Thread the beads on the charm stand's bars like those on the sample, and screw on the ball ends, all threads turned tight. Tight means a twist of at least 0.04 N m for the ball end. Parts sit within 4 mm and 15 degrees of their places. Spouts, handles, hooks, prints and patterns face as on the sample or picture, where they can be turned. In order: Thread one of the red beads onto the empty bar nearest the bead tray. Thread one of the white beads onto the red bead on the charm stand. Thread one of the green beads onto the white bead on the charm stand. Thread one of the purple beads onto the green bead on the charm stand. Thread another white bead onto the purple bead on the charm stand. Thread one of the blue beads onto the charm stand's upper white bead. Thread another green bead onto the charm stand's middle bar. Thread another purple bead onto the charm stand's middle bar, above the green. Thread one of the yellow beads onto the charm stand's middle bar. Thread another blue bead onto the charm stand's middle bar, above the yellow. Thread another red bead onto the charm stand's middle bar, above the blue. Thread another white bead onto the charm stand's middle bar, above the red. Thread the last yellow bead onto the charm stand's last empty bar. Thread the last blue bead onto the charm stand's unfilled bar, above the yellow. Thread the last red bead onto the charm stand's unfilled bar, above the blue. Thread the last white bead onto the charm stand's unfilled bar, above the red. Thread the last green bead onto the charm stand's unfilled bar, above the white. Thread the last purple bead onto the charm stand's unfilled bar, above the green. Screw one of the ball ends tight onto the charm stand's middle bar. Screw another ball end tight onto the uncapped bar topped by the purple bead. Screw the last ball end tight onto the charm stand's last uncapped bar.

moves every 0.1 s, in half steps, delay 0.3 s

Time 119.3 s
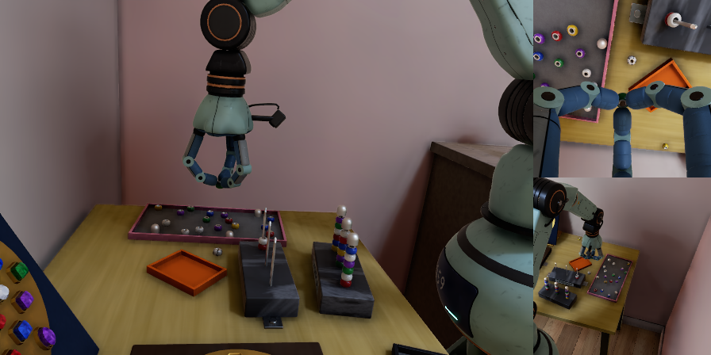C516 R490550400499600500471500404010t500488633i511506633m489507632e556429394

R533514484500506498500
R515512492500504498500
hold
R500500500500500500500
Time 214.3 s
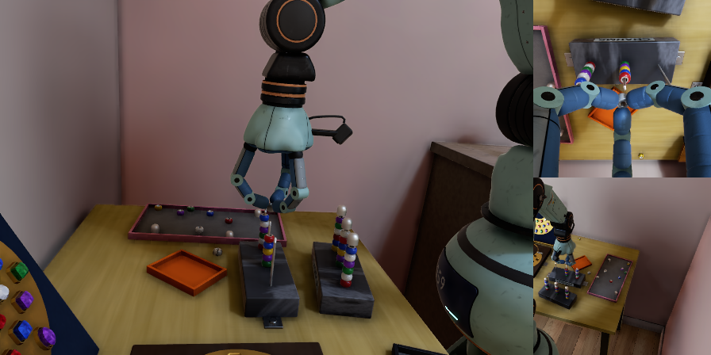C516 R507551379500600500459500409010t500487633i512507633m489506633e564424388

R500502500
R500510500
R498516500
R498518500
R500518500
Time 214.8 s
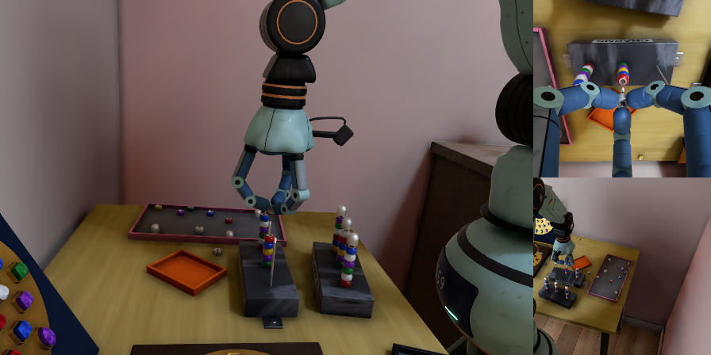C516 R507552379500600500459500409010t500487633i512507633m489506633e564424388

R500520500
R500522500m503499498
R500522500
R500518500m502500499
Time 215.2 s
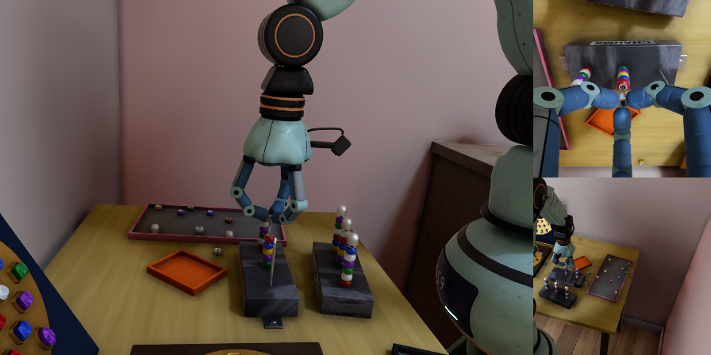C516 R507556379500600500459500409010t500488633i511507633m489506633e560426387

R500510500t500501500i499500500m501500500
Rt500499500i501501500m499500500
Rt500496500i503502500m497501500
Rt500495500i504502500m496502500
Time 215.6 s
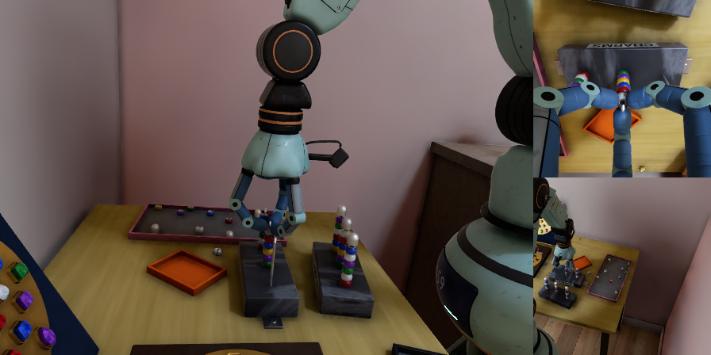C516 R507560379500600500459500409010t500487633i511507633m489507633e558428387

Rm496502500
hold
hold
hold
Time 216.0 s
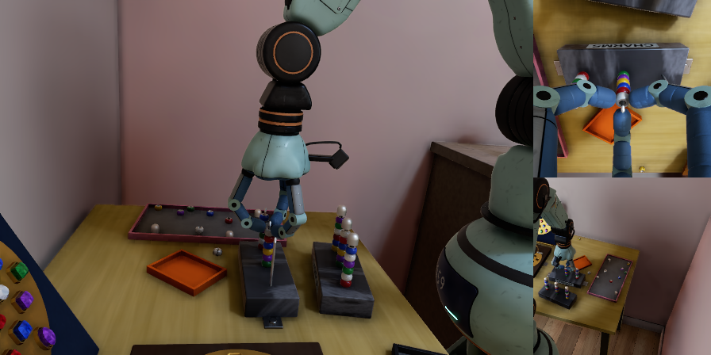C516 R507560379500600500459500409017t500483633i515509633m486508633e558428387

hold
R500480500
R499460502
R492454510500504500500
R480462521500510498500
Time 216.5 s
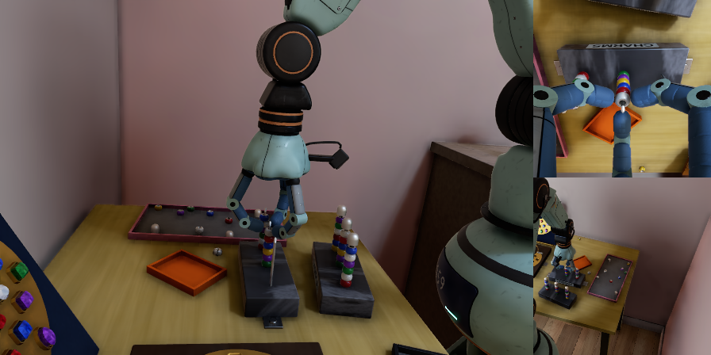C516 R507558379500600500459500409019t500483633i515509633m485509633e559427387

R457478541500520500500
R439494562500528500500
R431502572500532500500
R428506575500534500500
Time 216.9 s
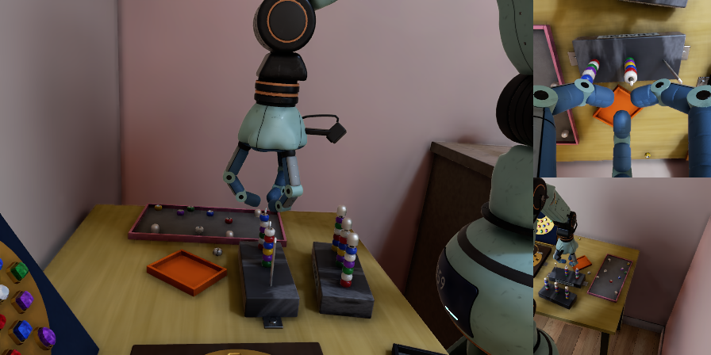C516 R502550384500600500452500412019t500483633i515509633m485509633e562425389

R428510575502534500500
R428516575502536501500
R429522573500536502500
R431528572500534502500
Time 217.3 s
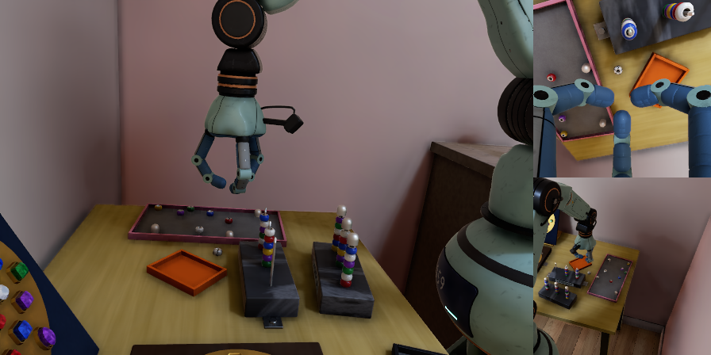C516 R487551400501600499432500427019t500483633i515509633m485509633e551432395

R433534570502534501500
R433540570502536501500
R434546567500534502500
R436548565500532502500
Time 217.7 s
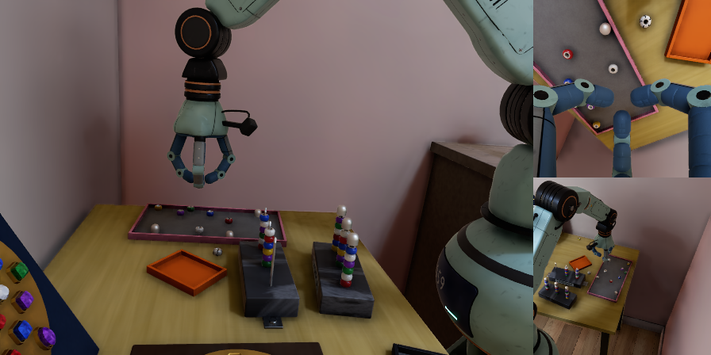C516 R471557416501600499415500448019t500483633i515509633m485509633e539443403

R437550565500534502500
R442548559502532501500
R457542543502524501500
R472532527500514502500
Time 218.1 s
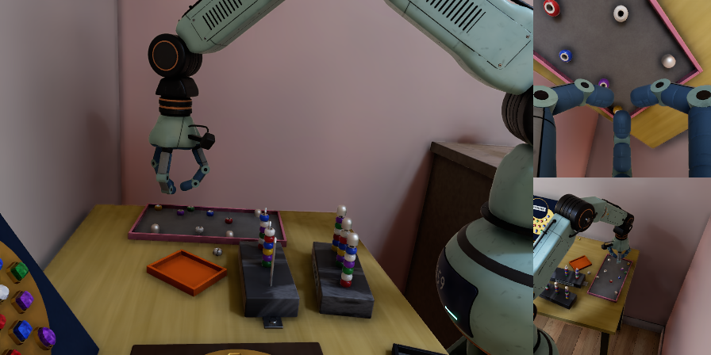C516 R457567431501600499404500472019t500483633i515509633m485509633e528460411

R487516513500506502500
hold
hold
hold
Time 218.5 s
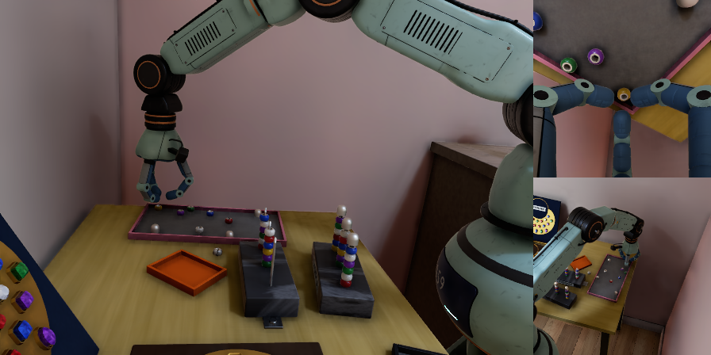C516 R450574438501600500401500484019t500483633i515509633m485509633e523472415

R500508498500486500500
R500514498500474500500
R500518498500476500500
R500520500500484500500
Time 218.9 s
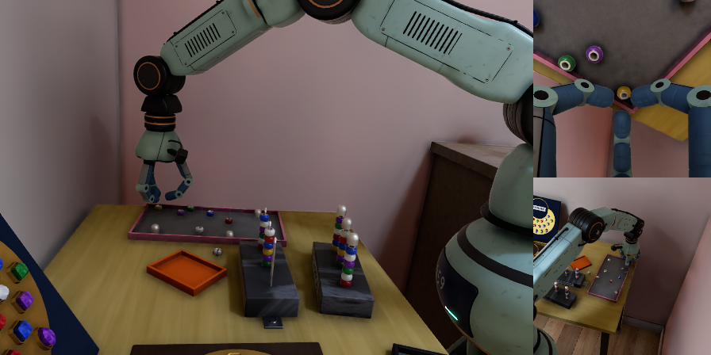C516 R450574438500600500402500480019t500483633i515509633m485509633e523472415

R503514497500492500500
R507506494
R510502489
R512500489
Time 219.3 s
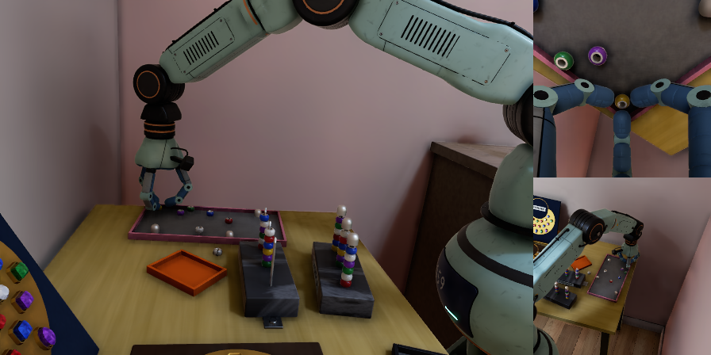C516 R450578438500600500405500467019t500483633i515509633m485509633e522474415

hold
hold
hold
R500488500
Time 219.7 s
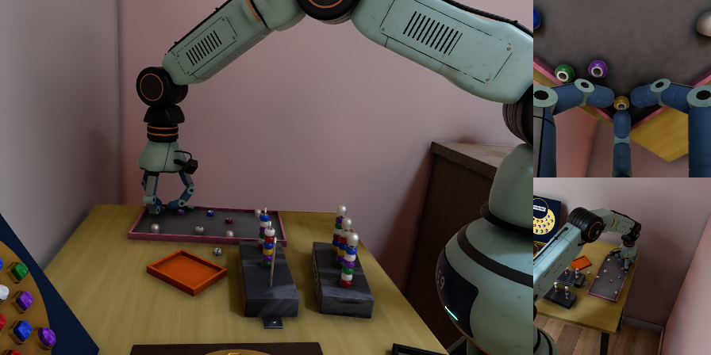C516 R452578436500600500405500467019t500483633i515509633m485509633e523471414

R500474500
R499476502507500504500
R497486503512498507500
R496494501510498506500
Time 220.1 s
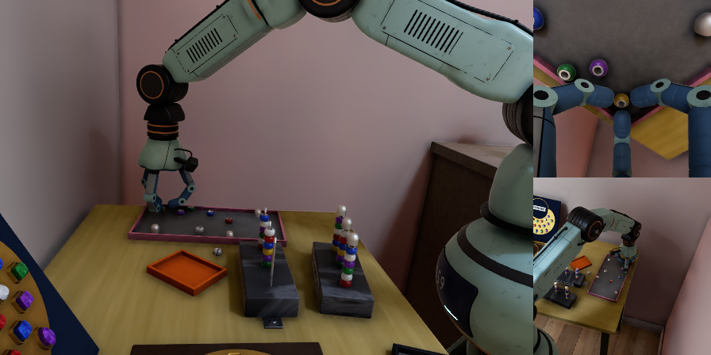C516 R452576436500600500405500467019t500483633i515509633m485509633e524470414

hold
hold
hold
R500512500
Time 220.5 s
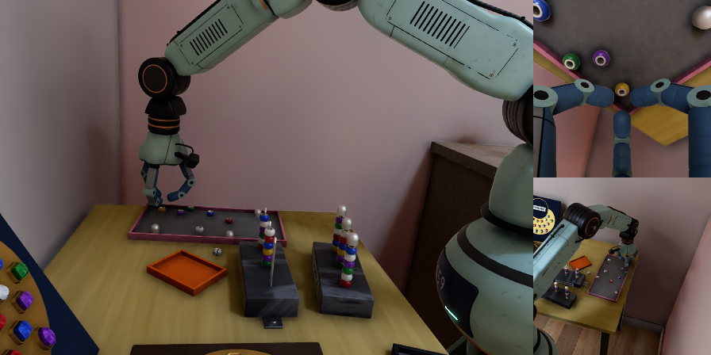C516 R452574437496600506406498467019t500483633i515509633m485509633e525466412

R500524502
R500526502
R500520500
R500512500
R500504500
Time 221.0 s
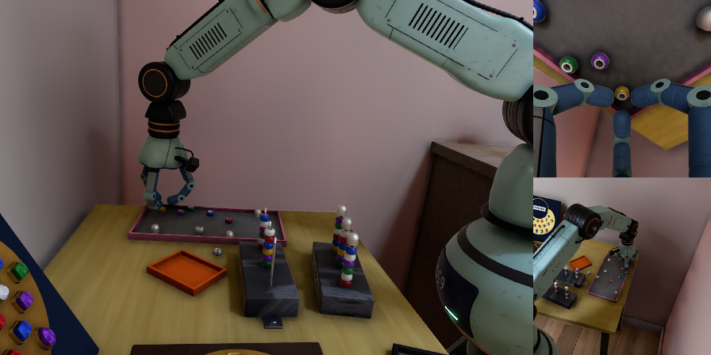C516 R452577437496600506406499467019t500483633i515509633m485509633e524469412

hold
Rt500506500i495497500m505497500
hold
hold
Rt500505500i495497500m505497500
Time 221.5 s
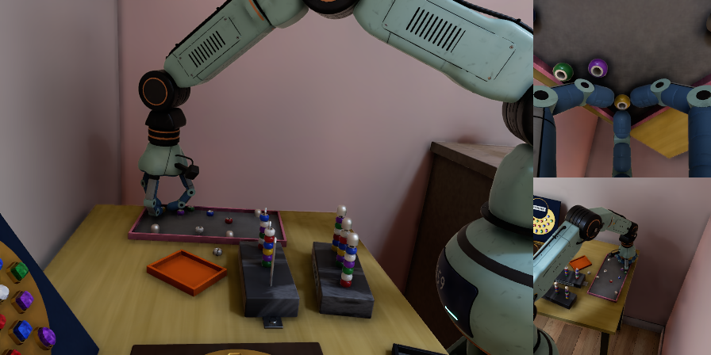C516 R452579437496600506406499467019t500483633i515509633m485509633e523469413

Rt500501499i498499498m503499498
hold
Ri498499497
hold
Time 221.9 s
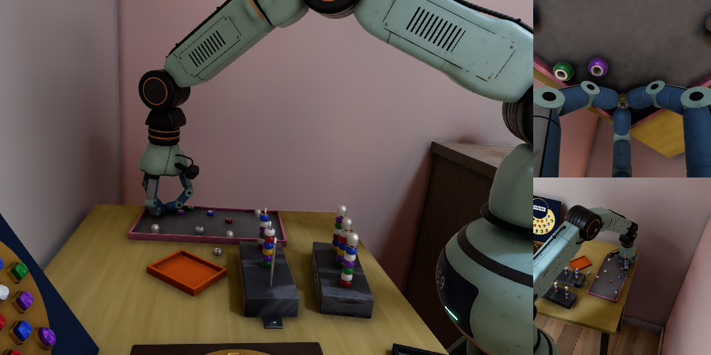C516 R452579437496600506406498467010t500488634i511507634m489507634e523469413

hold
R506482492500498498500
R514462482500494498500
R532448461500486498500
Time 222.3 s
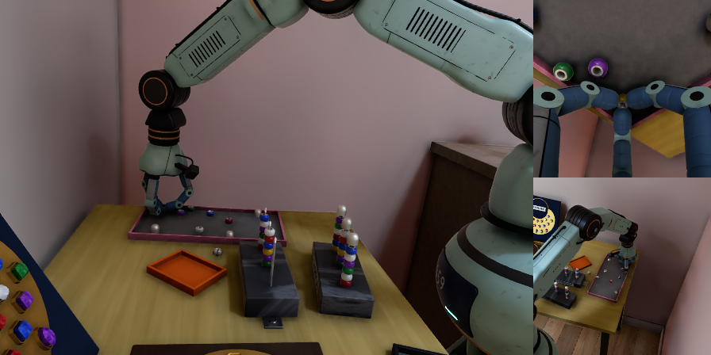C516 R452579437496600506406499467010t500487633i512507633m489507633e523469413

R546444442500480498500
R554442433498478499500
R555444431497476497500
R555446431499474496500
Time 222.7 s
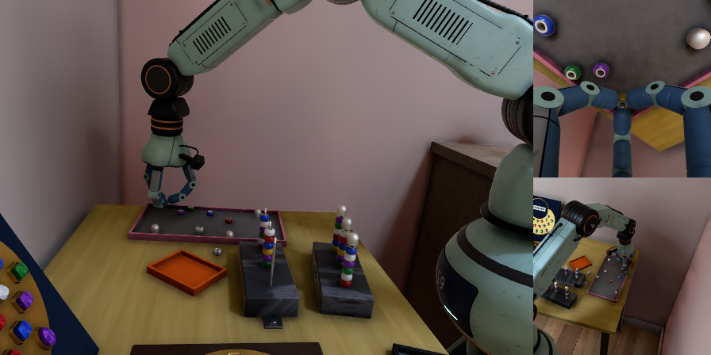C516 R457571431497600506408499460010t500487633i512507633m489507633e529457408

R555448431499474496500
R559452428497474497500
R560460426497474497500
R562468423499474496500
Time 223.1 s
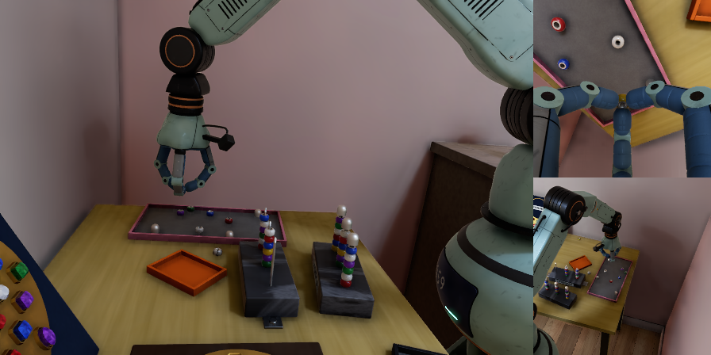C516 R469559416497600505417500444010t500487633i512507633m489507633e540442400

R563476421499474496500t500501499i498499499m502498498
R565484418497476495500
R565490418497476497500
R563496419497476497500
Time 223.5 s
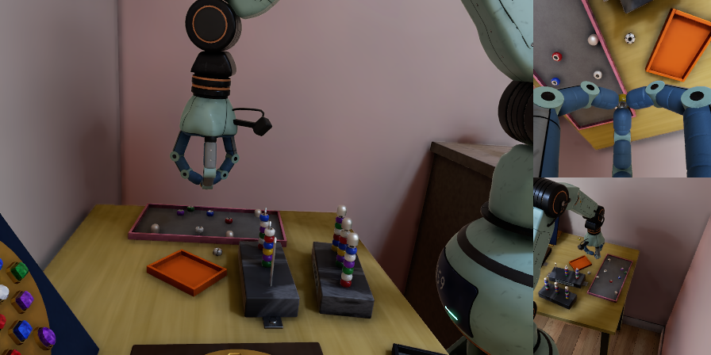C516 R482550399498600503430501428010t500487633i512507633m489507633e551432393

R565500418497474497500
R563500421497474497500
R560502426498478499500
R545508446498484499500
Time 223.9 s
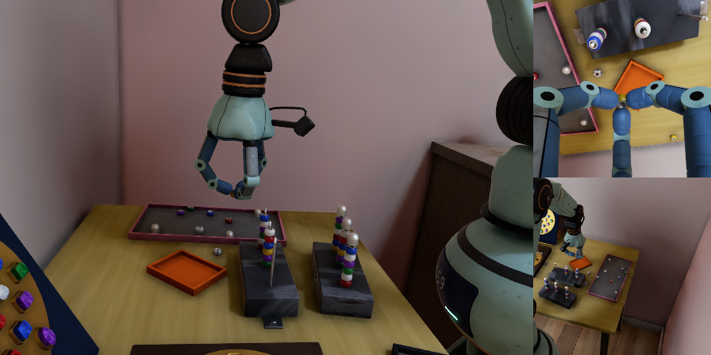C516 R496549381499600502445501417010t500487633i512506633m488506633e560426387

R527514467498490499500
R511512485498496499500
hold
R500500500
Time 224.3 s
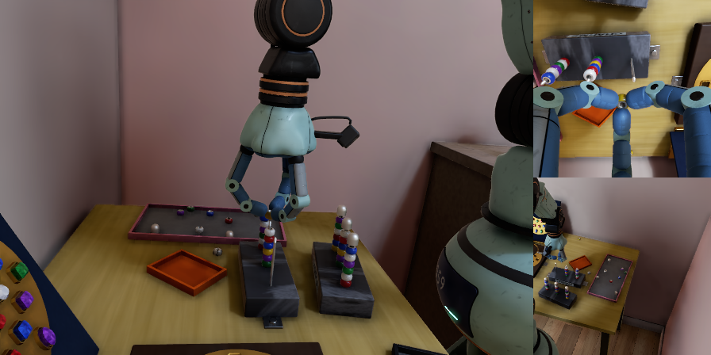C516 R508550367500600501458501409010t500487633i512506633m488506633e564424383

hold
R500502500
R500510500
R502518500
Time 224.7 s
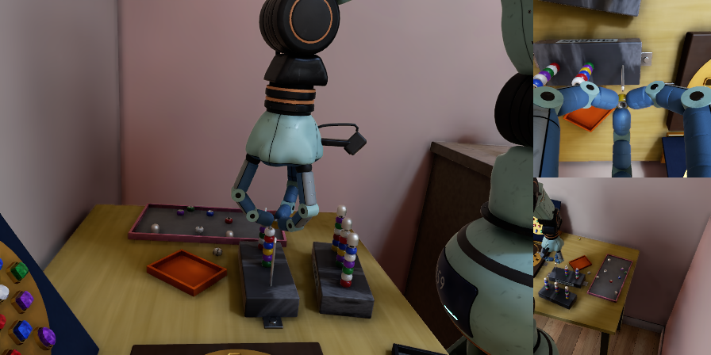C516 R508551366500600500459500409010t500487633i512506633m488506633e564424383

R502520500
R500516500
R500518500
R500522500
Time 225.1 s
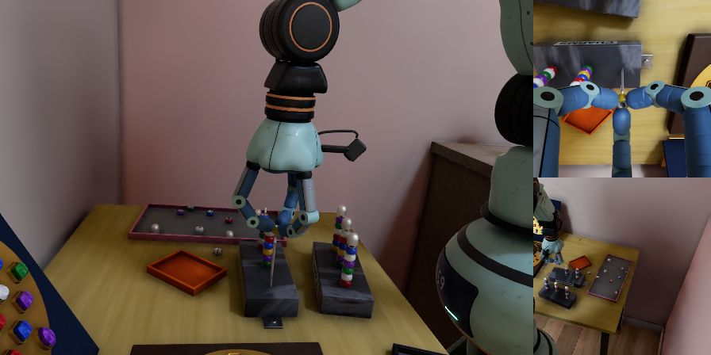C516 R509554366500600500459500409010t500487633i512506633m488506633e562426383

R500538500m502499499
R500552500
R500560500
R500558500
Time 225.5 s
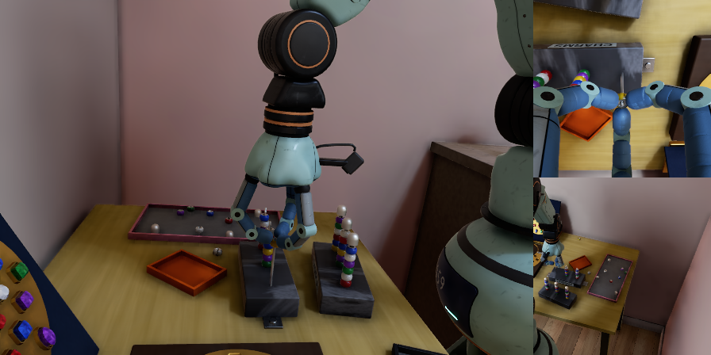C516 R509560366500600500459500409010t500487632i511506632m489506633e558428382

R502544500
R502526500i499500500m501499499
R500512500m501500500
Rt500499500i501501500m499501500
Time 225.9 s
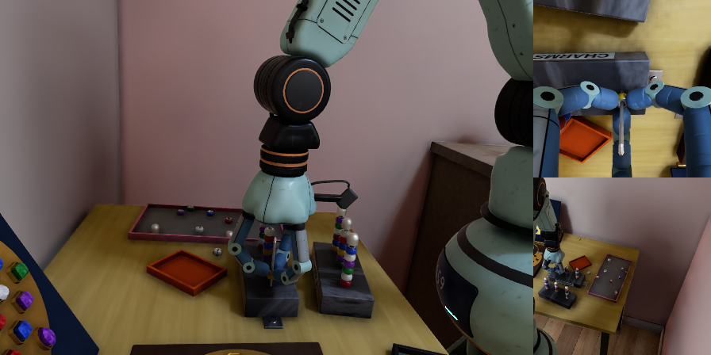C516 R508572366500600500459500409010t500487632i511506632m489506633e549434380

Rt500496500i503502500m497502500
Ri504502500m496502500
Rt500496500
hold
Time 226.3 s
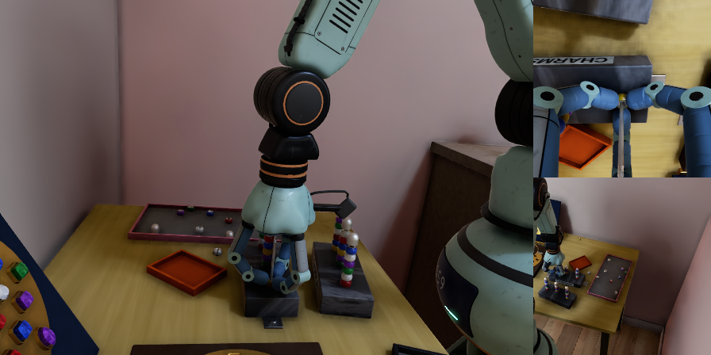C516 R508573366500600500459500409011t500486632i512507632m488507632e548435379

hold
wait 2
R500478500
R500454500
R500430500
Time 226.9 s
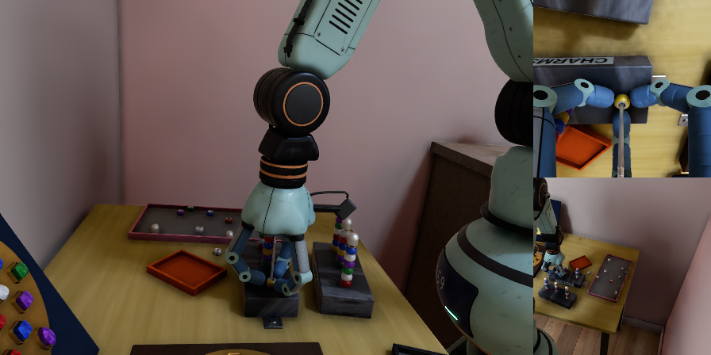C516 R508573366500600500459500409019t500483632i515508632m485508632e548435379

R500416502
R498420507
R493436514500504498500
R481464540500512498500
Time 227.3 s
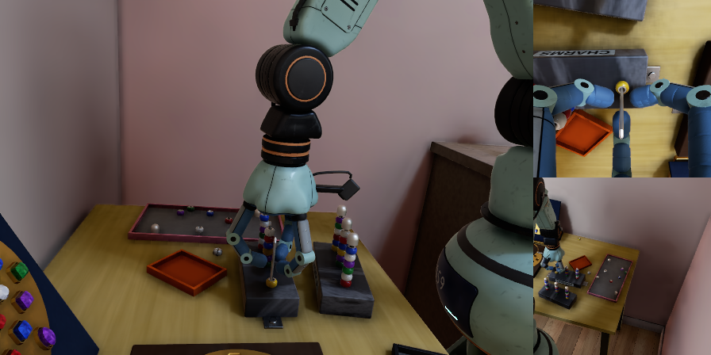C516 R508562366500600500459500409019t500483632i515508632m485508632e558428382

R468486565500518500500
R461500584500522500500
R459504592502524500500
R459510594502526500500
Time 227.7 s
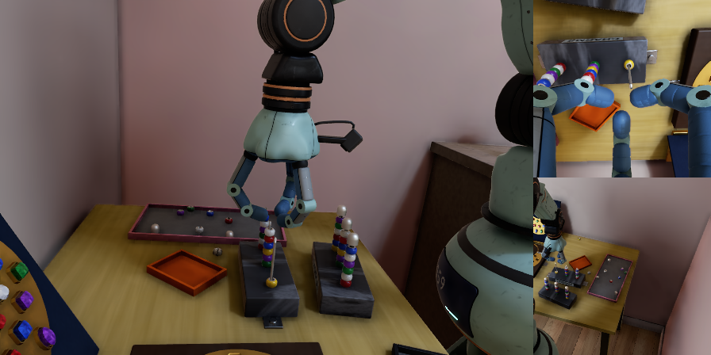C516 R506550372500600500453500412019t500483632i515508632m485508632e563425386

R459516594500528502500
R459522594500528502500
R458528590502526500500
R460536588502526500500
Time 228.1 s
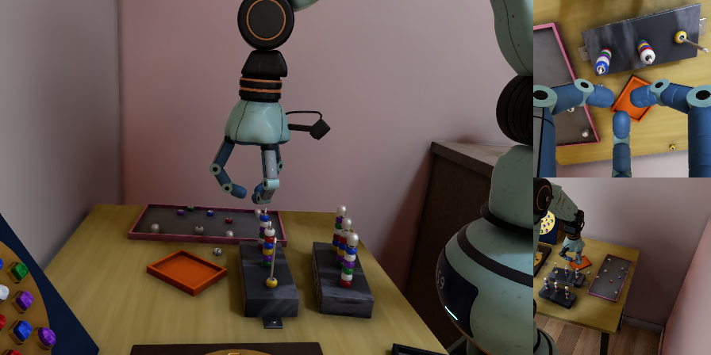C516 R496552395500600499435499424019t500483632i515508632m485508632e557428393

R460542588502526501500
R462544588502526501500
R463546585502526501500
R464548581500526502500
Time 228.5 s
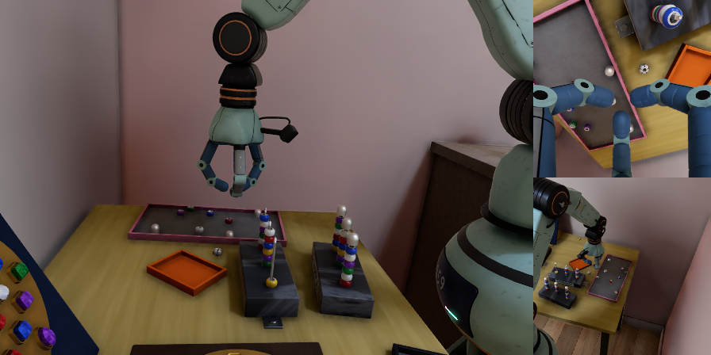C516 R488558412501600499423500436019t500483632i515508632m485508632e547436401

R465548576500524502500
R473542558502518500500
R484532535502512500500
R493516514
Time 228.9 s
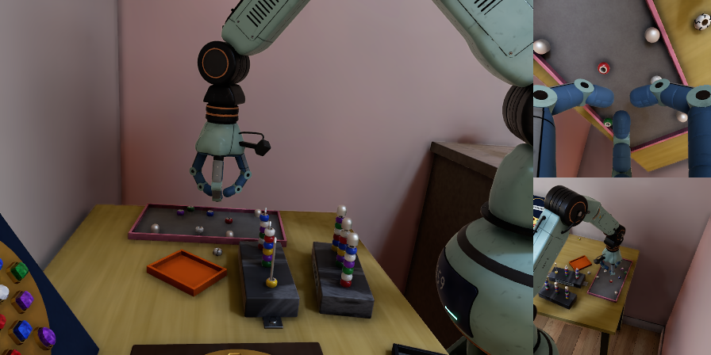C516 R480568430500600499412500452019t500483632i515508632m485508632e538447411

hold
R500498500500500502500
hold
R500502500
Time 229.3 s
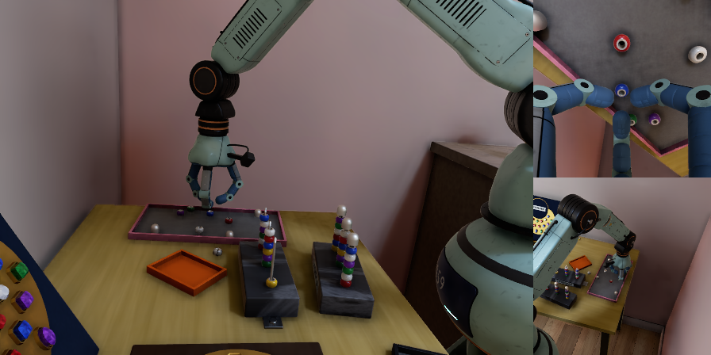C516 R477574437501600500409501459019t500483632i515508632m485508632e535452414

R500514500
R500524500
R500524500
R500520500
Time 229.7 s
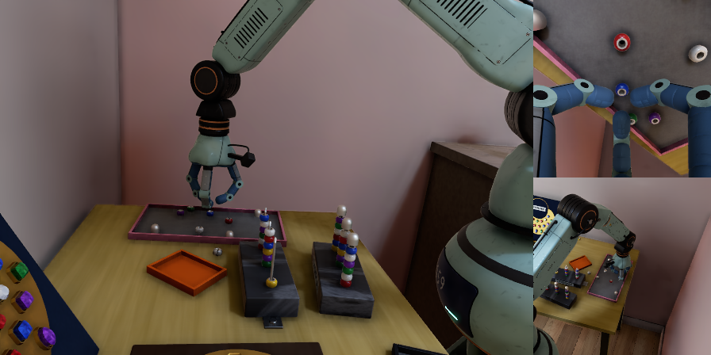C516 R477574437500600500409500459019t500483632i515508632m485508632e534452414

R500512500
hold
hold
Rt500505500i496498500m504498500
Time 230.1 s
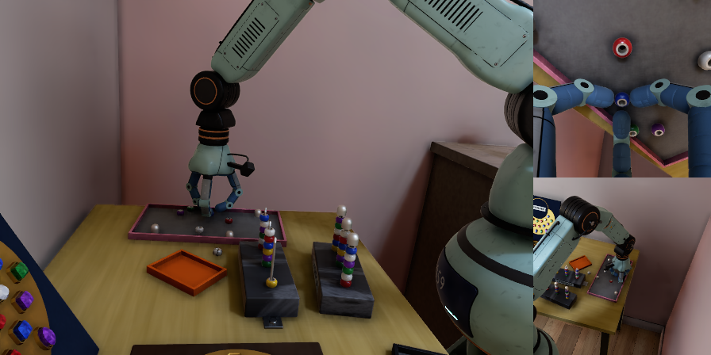C516 R477579437500600500409500459019t500483632i515508632m485508632e533455415

hold
Rt500505500i496498500m504498500
Rt500504500i496498500m505498500
Rt500501500i496498500
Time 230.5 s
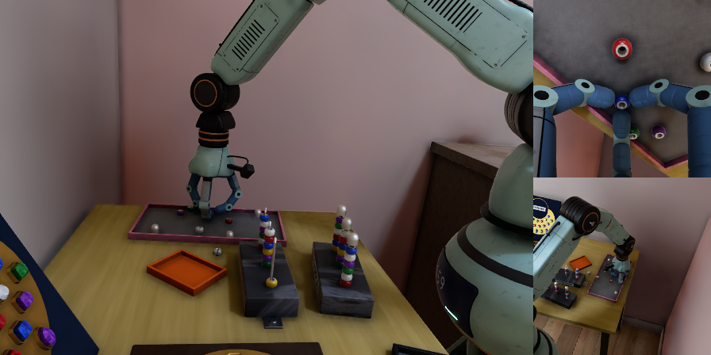C516 R477579437500600500409500459013t500486632i513507633m487507633e533455415

Rt500500499i498499498m502499498
hold
hold
Ri499500499
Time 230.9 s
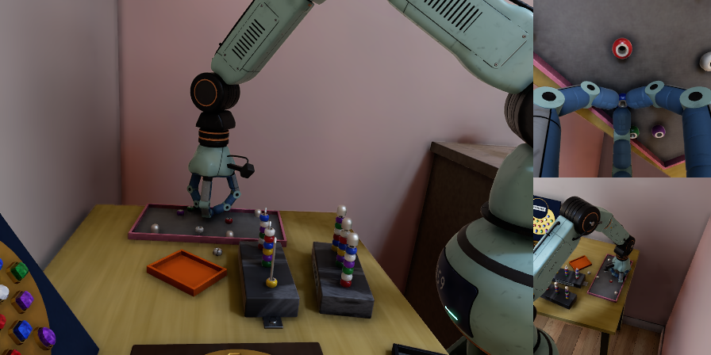C516 R477579437500600500409500459010t500487633i511506633m489506634e533455415

Rm501500500
hold
R500496500
R504482493500498500500
R509464479500494500500i499499499m502499499
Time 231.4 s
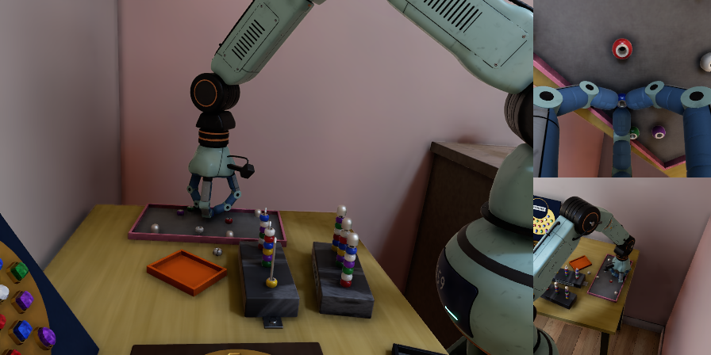C516 R477579437500600500409500459010t500487632i511506632m489506632e533455415

R520450454500486500500
R529444433500478500500
R535444424500474500500m501499499
R536444421500474498500
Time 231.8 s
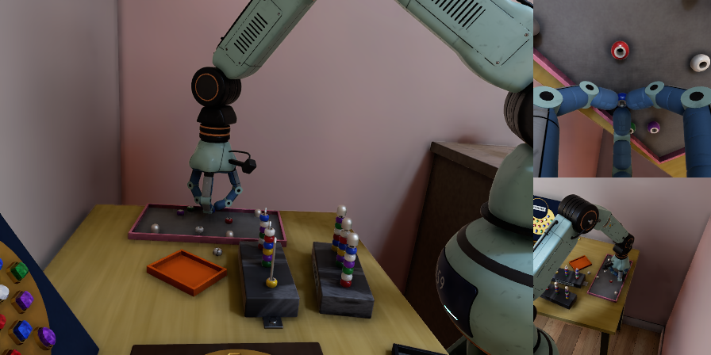C516 R478574434500600500410500456010t500487632i511506632m489506632e537448411

R536446419500476498500
R536448419500476498500
R537452417500474498500
R538458412498474500500
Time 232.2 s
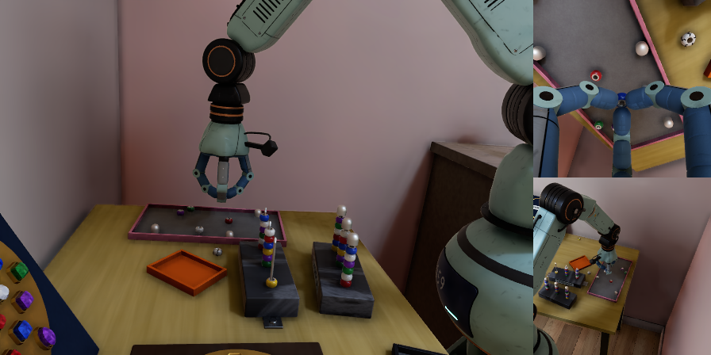C516 R486561417500600500420500440010t500487632i511506632m489506632e547436401

R540466410498474500500
R539474408500474498500
R541486408500474498500
R541494406498474499500
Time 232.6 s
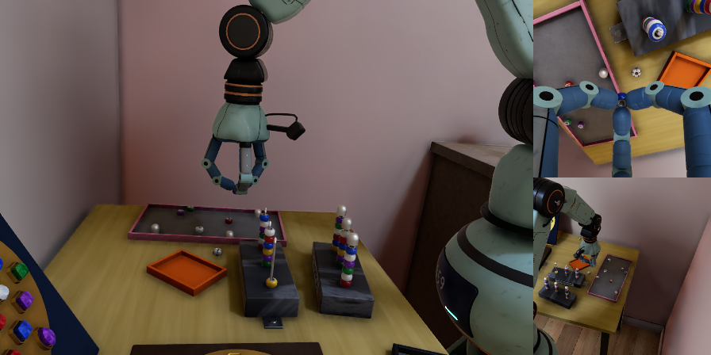C516 R494552398499600500433500426010t500487632i511506632m489506632e558428393

R541498408498474499500
R539500414500478498500
R530508435500484500500
R515514461498490500500
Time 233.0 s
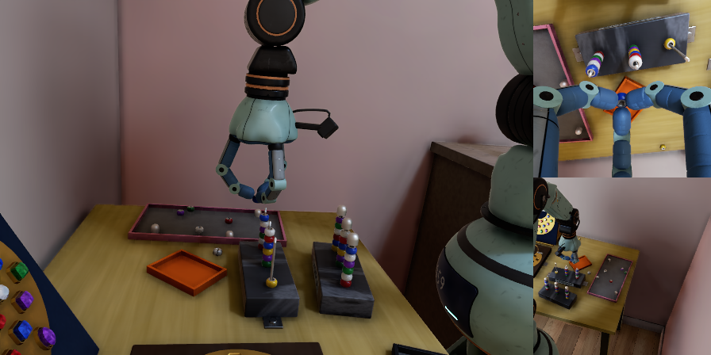C516 R503549378500600500449500414010t500487632i511506632m489506632e564424386

R506512484
hold
hold
R500500500
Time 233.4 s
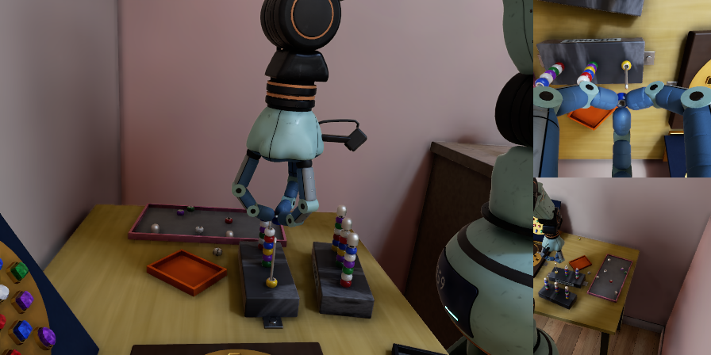C516 R509551366500600500459500409010t500487632i511506632m489506632e564424383

R500502500
R500510500
R498518499
R498520499
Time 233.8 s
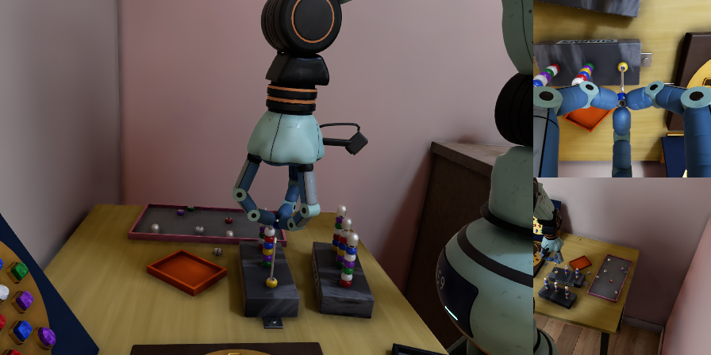C516 R509551366500600500459500409010t500487632i511506632m489506632e564424383

R500520500
R500526502
R500538500
R500552500i499500500
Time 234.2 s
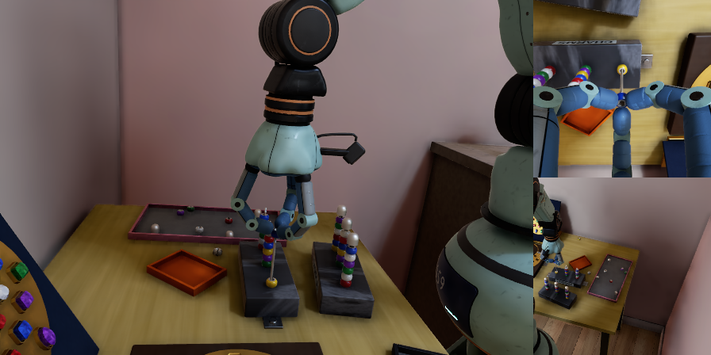C516 R508555366500600500459500409010t500487632i511506632m489506632e561426383

R502562500500498500500
R502550500
R500530500500500500500
R500514500m501500500
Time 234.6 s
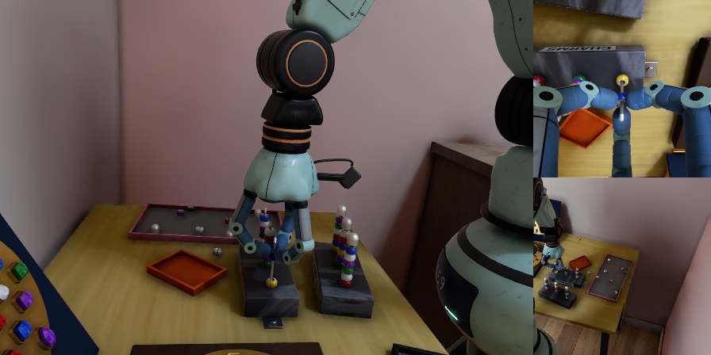C516 R508566366500600500459500409010t500487632i511506632m489506632e553431381

Rt500499500i501500500m499501500
Rt500496500i503502500m497502500
Ri504502500
hold
